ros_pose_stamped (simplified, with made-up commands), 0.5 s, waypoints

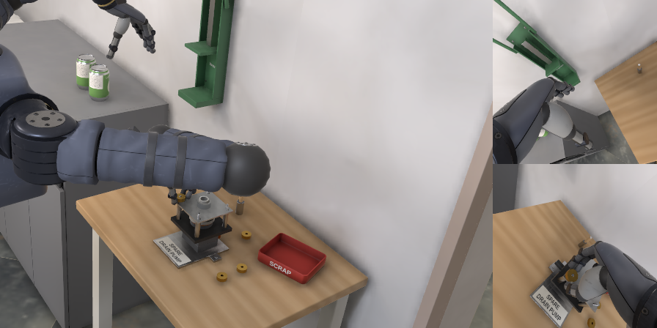R 459 -93 132, 0 0 -100, 97 26 0, 28, tips 15 25 124, 24 68 126, 6 68 125, -10 40 66, -22 39 59. L 478 181 403, 0 0 -100, -100 0 0, 96, tips 15 12 123, 21 -106 124, 4 -106 125, -13 -107 122, -28 -104 102. Camera -302 -1082 958, 61 62 -50, 76 -64 12
right_pose: {position: {x: 0.4586, y: -0.0927, z: 0.1324}, orientation: {x: -0.609, y: -0.793, z: -0.001, w: 0.002}}
right_gripper: {position: 0.0279}
right_thumb: {thumb_x: 0.0151, thumb_y: 0.0253, thumb_z: 0.1242}
right_index: {index_x: 0.0238, index_y: 0.0685, index_z: 0.1257}
right_middle: {middle_x: 0.0063, middle_y: 0.0679, middle_z: 0.1255}
right_ring: {ring_x: -0.0098, ring_y: 0.0402, ring_z: 0.0660}
right_little: {little_x: -0.0217, little_y: 0.0387, little_z: 0.0594}
left_pose: {position: {x: 0.4781, y: 0.1806, z: 0.4031}, orientation: {x: -0.707, y: 0.707, z: 0.000, w: 0.000}}
left_gripper: {position: 0.0960}
left_thumb: {thumb_x: 0.0151, thumb_y: 0.0120, thumb_z: 0.1231}
left_index: {index_x: 0.0211, index_y: -0.1057, index_z: 0.1242}
left_middle: {middle_x: 0.0040, middle_y: -0.1062, middle_z: 0.1253}
left_ring: {ring_x: -0.0125, ring_y: -0.1069, ring_z: 0.1215}
left_little: {little_x: -0.0281, little_y: -0.1044, little_z: 0.1022}

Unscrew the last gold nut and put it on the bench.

right_pose: {position: {x: 0.4589, y: -0.0920, z: 0.1315}, orientation: {x: -0.927, y: -0.375, z: 0.001, w: 0.002}}
right_gripper: {position: 0.0280}
right_thumb: {thumb_x: 0.0154, thumb_y: 0.0259, thumb_z: 0.1243}
right_middle: {middle_x: 0.0063, middle_y: 0.0686, middle_z: 0.1255}
right_ring: {ring_x: -0.0099, ring_y: 0.0402, ring_z: 0.0661}
right_little: {little_x: -0.0214, little_y: 0.0386, little_z: 0.0592}
left_pose: {position: {x: 0.4784, y: 0.1810, z: 0.4030}, orientation: {x: -0.707, y: 0.707, z: 0.000, w: 0.000}}
